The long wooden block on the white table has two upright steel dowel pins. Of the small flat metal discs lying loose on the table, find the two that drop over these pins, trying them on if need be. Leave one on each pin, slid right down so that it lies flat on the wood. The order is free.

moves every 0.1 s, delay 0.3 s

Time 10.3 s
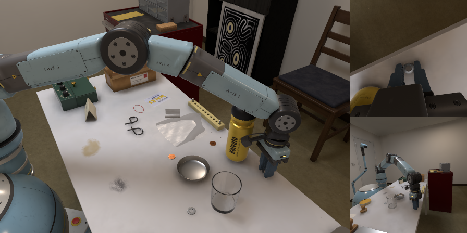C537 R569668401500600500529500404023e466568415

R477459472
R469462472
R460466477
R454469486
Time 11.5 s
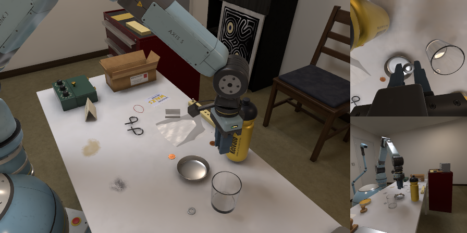C537 R528637397501600500529500404023e438518415

R494508555
R504509555
R516511552
R525512549
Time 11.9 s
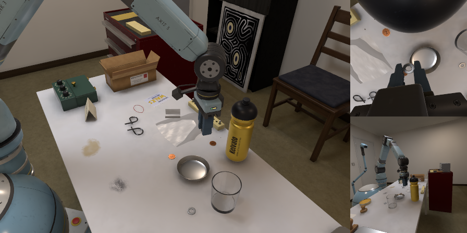C537 R519639423500600500529500404023e431512429

R531514545
R534515542
R535519537
R532521531
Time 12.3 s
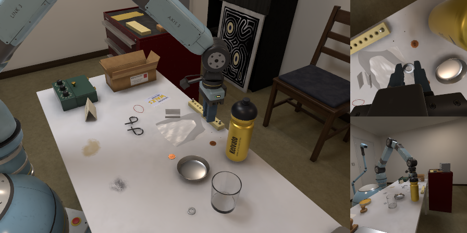C537 R528645444500600500529500404023e438521440

R522521521
R511517510
R504510503
hold
